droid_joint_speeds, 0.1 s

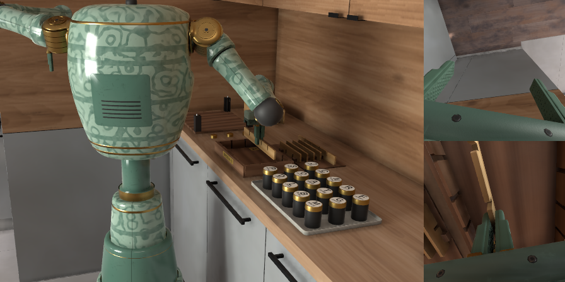R joints -30 38 21 125 84 -119 26, 222 -426 79, 2 0 -100, -37 93 -1, 5. L joints 114 65 -115 103 130 -102 68, 426 369 303, 0 0 -100, 0 100 0, 110. Torso joints 524. Base. Camera -1687 -367 674, 95 6 -30, 7 -100 1

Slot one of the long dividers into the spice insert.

[0.00, -0.05, -0.03, -0.05, -0.10, 0.07, -0.10, 1.00, 0.00, 0.00, 0.00, 0.00, 0.00, 0.00, 0.00, 0.00, 0.000, 0.000, 0.000, 0.00]
